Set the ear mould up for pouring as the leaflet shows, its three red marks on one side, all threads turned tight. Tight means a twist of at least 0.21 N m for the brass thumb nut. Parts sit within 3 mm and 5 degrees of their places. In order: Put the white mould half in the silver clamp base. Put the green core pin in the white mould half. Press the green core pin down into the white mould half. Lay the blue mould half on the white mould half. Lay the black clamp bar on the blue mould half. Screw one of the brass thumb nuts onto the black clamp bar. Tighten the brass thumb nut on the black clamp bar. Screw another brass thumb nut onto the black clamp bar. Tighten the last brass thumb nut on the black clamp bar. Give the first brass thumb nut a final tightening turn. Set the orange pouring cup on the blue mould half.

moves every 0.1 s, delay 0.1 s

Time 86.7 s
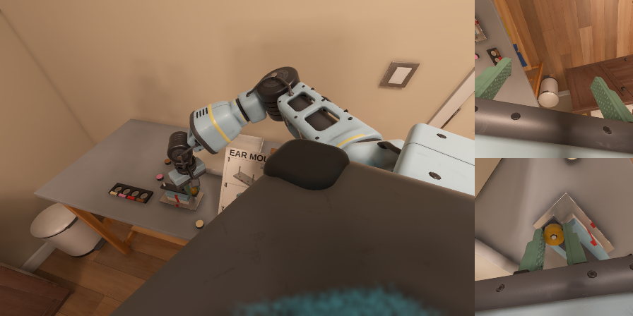C544 R460639349501600500420501440025e526547353 L392539267500600501433501426110e384519199 E453544

R499500500500556501500
R499500500501556501500
R499500500501556501500e499498499
R500500500501556501500
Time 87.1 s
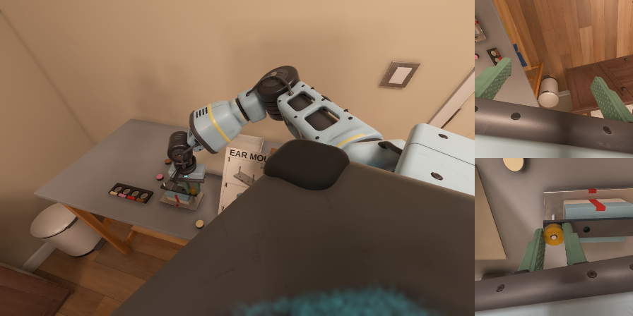C544 R460639349501600500402501519025e526547353 L392539267500600501433501426110e384519199 E453544

R500500500500556501500
R500500500500556501500
R500500500501556501500e499497500
R500500500501556500500
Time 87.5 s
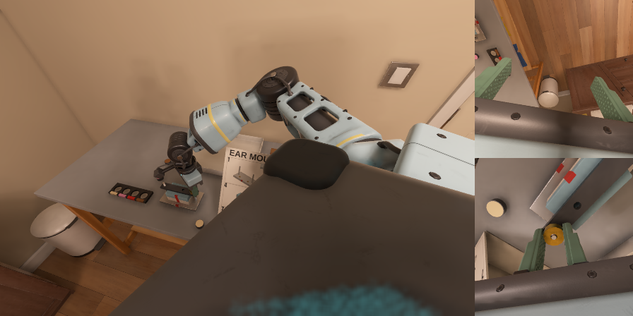C544 R459639350501600500440500580025e526547353 L392540268500600501433501426110e384520199 E453544

R500500500500556500500
R500500500500556500500
R500500500501556500500e498497500
R500500500501556500500
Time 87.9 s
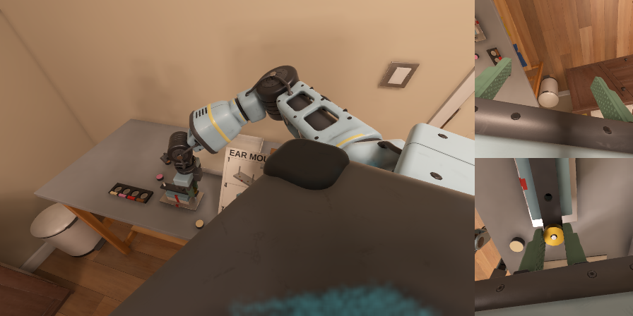C544 R459639350501600500529500596025e526547353 L392540268500600501433501426110e384519199 E453544

R500500500501556500500
R500500500501556500500e499497499
R500500500501556500500
R500500500501556500500
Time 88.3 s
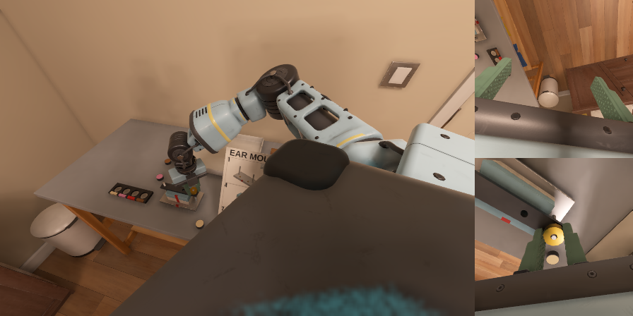C544 R459639349501600500591500542025e525546353 L392539267500600501433501426110e384519199 E453544

R500500500500555500500e499498500
R500500500500556500500
R500500500500556500500
R499500500500555500500
